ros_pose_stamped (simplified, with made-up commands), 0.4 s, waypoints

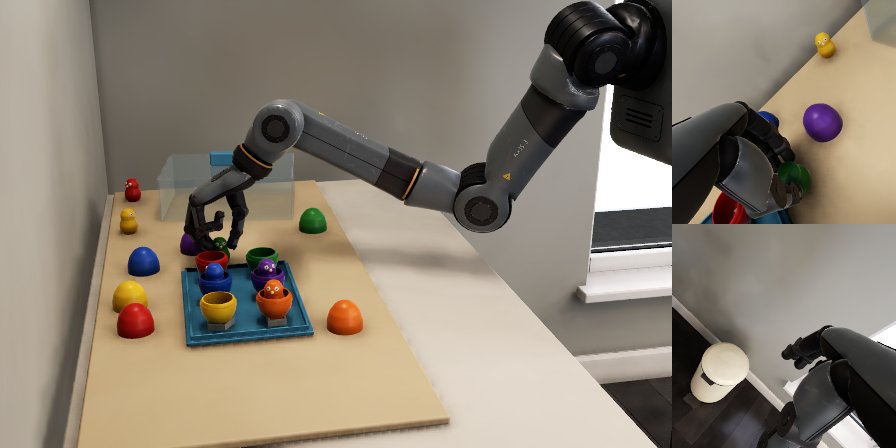R 428 -183 991, 0 0 -100, 100 0 0, 96, tips 17 -13 122, 29 106 123, 6 107 125, -18 107 121. L 341 711 873, -1 0 -100, -34 -94 1, 21, tips 16 -26 124, 25 -64 125, 6 -63 124, -13 -40 64. Base. Camera -968 1015 1386, 88 -34 -34, -36 -93 -1
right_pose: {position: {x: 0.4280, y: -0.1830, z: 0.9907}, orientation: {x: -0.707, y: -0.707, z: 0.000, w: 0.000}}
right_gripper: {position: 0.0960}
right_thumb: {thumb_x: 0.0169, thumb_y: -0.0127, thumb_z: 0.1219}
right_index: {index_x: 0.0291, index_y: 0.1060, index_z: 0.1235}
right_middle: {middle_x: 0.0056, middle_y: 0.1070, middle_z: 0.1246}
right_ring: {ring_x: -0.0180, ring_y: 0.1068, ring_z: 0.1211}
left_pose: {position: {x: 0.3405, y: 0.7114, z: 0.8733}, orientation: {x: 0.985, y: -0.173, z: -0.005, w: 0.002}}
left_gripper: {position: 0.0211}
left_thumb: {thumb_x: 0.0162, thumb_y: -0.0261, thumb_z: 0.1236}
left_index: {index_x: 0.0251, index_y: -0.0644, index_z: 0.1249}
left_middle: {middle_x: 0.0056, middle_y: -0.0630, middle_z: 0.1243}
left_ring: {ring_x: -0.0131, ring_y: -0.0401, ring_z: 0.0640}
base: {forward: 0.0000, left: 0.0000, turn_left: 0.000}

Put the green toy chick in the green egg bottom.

right_pose: {position: {x: 0.4280, y: -0.1828, z: 0.9908}, orientation: {x: -0.707, y: -0.707, z: 0.000, w: 0.000}}
right_thumb: {thumb_x: 0.0168, thumb_y: -0.0127, thumb_z: 0.1219}
right_index: {index_x: 0.0291, index_y: 0.1059, index_z: 0.1235}
left_pose: {position: {x: 0.3315, y: 0.7069, z: 0.9059}, orientation: {x: 0.985, y: -0.173, z: -0.005, w: 0.002}}
left_gripper: {position: 0.0056}
left_thumb: {thumb_x: 0.0176, thumb_y: -0.0331, thumb_z: 0.1226}
left_index: {index_x: 0.0251, index_y: -0.0594, index_z: 0.1239}
left_middle: {middle_x: 0.0056, middle_y: -0.0604, middle_z: 0.1233}
left_ring: {ring_x: -0.0132, ring_y: -0.0402, ring_z: 0.0598}
